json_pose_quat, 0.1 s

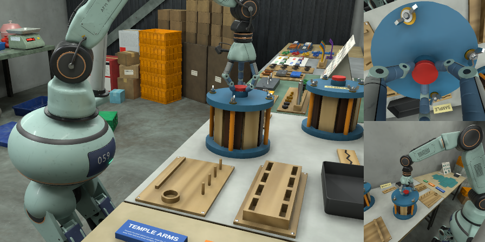R 419 280 211, 0 1 -100, 72 70 1, 40, tips 0 -27 144, 25 15 145, -24 14 144. Base. Camera 698 -905 516, -36 87 -33, 92 38 0
{"arm": {"position": [0.419, 0.280, 0.211], "rotation": [0.002, -0.390, -0.921, -0.006], "gripper": 0.040, "thumb": [0.000, -0.027, 0.144], "index": [0.025, 0.015, 0.145], "middle": [-0.024, 0.014, 0.144]}, "base": [0.000, 0.000, 0.000]}

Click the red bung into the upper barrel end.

{"arm": {"position": [0.419, 0.280, 0.208], "rotation": [0.004, -0.390, -0.921, -0.001], "gripper": 0.025, "thumb": [0.000, 0.008, 0.125], "index": [-0.017, -0.010, 0.112], "middle": [0.017, -0.010, 0.112]}}
